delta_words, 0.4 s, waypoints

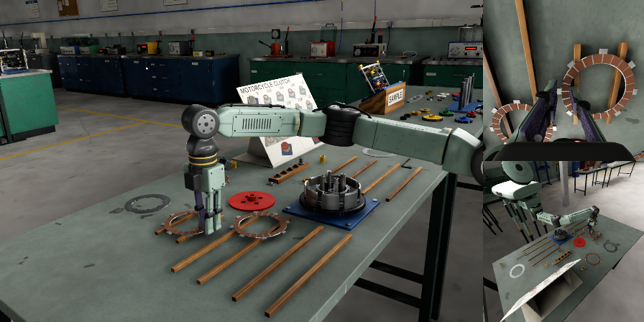R -100 441 879, 0 100 0, -76 0 65, 22. Base. Camera 468, -1 31 95, 100 4 0

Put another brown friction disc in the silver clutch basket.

R right 4 up 13 cw 1 close 9 B500500500
